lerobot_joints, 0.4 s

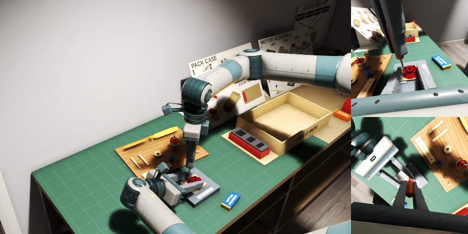R joints 73 30 -79 107 -103 96 67, 565 -113 124, 0 1 -100, 13 -99 -1, 17. L joints 40 4 -37 62 -86 92 -87, 547 -112 48, -47 -80 -37, -86 51 0, 45. Torso joints 748. Base. Camera 392 681 835, 23 -80 -56, -95 -31 5
{"right_j1.pos": 73.2, "right_j2.pos": 30.4, "right_j3.pos": -79.4, "right_j4.pos": 106.9, "right_j5.pos": -103.3, "right_j6.pos": 95.6, "right_j7.pos": 66.8, "right_grip.pos": 13, "left_j1.pos": 39.8, "left_j2.pos": 4.0, "left_j3.pos": -36.6, "left_j4.pos": 62.4, "left_j5.pos": -86.4, "left_j6.pos": 92.3, "left_j7.pos": -86.6, "left_grip.pos": 35, "t1.pos": 748.2, "forward.pos": 0.0, "left.pos": 0.0, "turn_left.pos": 0.0}

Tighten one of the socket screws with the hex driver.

{"right_j1.pos": 70.0, "right_j2.pos": 29.6, "right_j3.pos": -75.2, "right_j4.pos": 106.8, "right_j5.pos": -105.2, "right_j6.pos": 99.2, "right_j7.pos": 125.7, "right_grip.pos": 0, "left_j1.pos": 39.8, "left_j2.pos": 4.0, "left_j3.pos": -36.6, "left_j4.pos": 62.4, "left_j5.pos": -86.5, "left_j6.pos": 92.3, "left_j7.pos": -86.5, "left_grip.pos": 35, "t1.pos": 747.9, "forward.pos": 0.0, "left.pos": 0.0, "turn_left.pos": 0.0}
